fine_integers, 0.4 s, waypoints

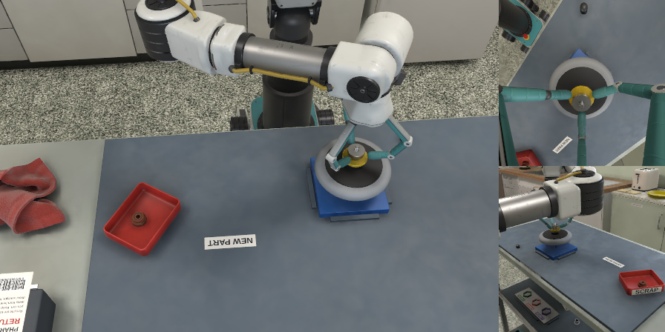R 569 37 105, 0 0 -100, 99 16 0, 40, tips 0 -26 167, 24 13 167, -23 13 167. Camera 1156 -205 928, -58 4 -81, 9 100 -2
56939,3690,10548,-20371,-23904,-10,4042,0,-2636,16721,2350,1337,16749,-2291,1317,16709

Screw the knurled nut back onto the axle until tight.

56940,3752,10544,-21039,-23293,-12,2932,0,-1888,16720,1783,1051,16746,-1753,1045,16706
